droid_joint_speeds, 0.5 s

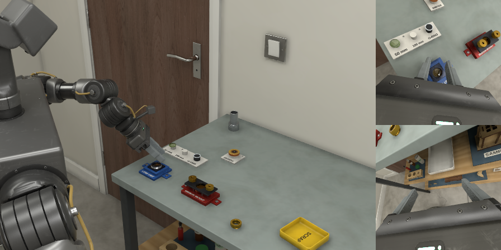R joints 11 28 -23 115 -57 -39 -107, 467 -124 768, 47 57 -67, 54 -79 -29, 110. L joints 16 70 -22 129 -56 -32 -79, 473 383 879, 62 -19 -76, -30 -95 0, 35. Torso joints 711. Base. Camera 74 -933 1699, 31 83 -46, 93 -36 -2

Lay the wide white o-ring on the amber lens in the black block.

[0.00, 0.00, 0.00, 0.01, 0.00, 0.00, 0.00, 0.00, 0.89, -0.50, -0.67, -0.46, -0.62, -0.63, 1.02, 0.68, 0.000, 0.000, 0.000, 0.000]
